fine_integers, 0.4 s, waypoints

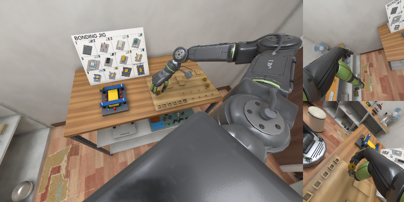R 367 -314 85, -1 0 -100, 24 97 0, 20, tips 15 29 124, 24 65 125, 6 65 126, -10 41 57, -21 41 52. L 402 369 477, 0 0 -100, -100 0 0, 96, tips 15 12 123, 21 -106 124, 4 -106 125, -13 -107 122, -28 -104 102. Base. Head -37 56. Camera 78 -43 580, 45 -33 -83, -60 -80 0
36714,-31438,8506,-3789,-31113,22,2031,1506,2948,12443,2400,6486,12521,573,6472,12570,-962,4125,5695,-2136,4065,5151,40191,36915,47731,22211,-22204,-44,9600,1507,1202,12308,2108,-10566,12423,399,-10619,12530,-1253,-10689,12154,-2812,-10439,10221,0,0,0,-6375,9814

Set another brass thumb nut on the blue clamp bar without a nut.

41352,-22480,10089,-2874,-31262,2,524,1598,4292,12024,2306,5887,12321,573,5670,12265,-1063,4223,5596,-2131,4146,5070,40239,36963,47698,22204,-22194,-28,9600,1507,1199,12309,2108,-10564,12424,399,-10618,12530,-1253,-10690,12154,-2812,-10438,10221,-9,-2,1,-6372,9813
